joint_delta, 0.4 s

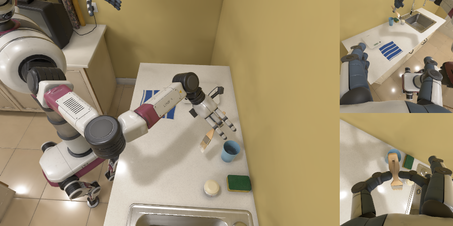R joints 148 88 33 96 -125 -75 116, 480 -703 1154, 33 -54 -78, -34 -83 43, 11, tips 0 -18 130, 23 77 146, 0 11 131, -23 78 145. L joints 143 41 46 108 6 -43 14, 456 32 1356, -2 -87 -50, -100 1 3, 126, tips 0 76 145, 23 -74 147, 0 -74 147, -23 -74 147. Torso joints 338. Camera 20 -925 1834, 41 45 -79, 75 -67 0

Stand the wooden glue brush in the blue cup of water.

R447440486370537642637489t500513491i500500500m500479485r500499500
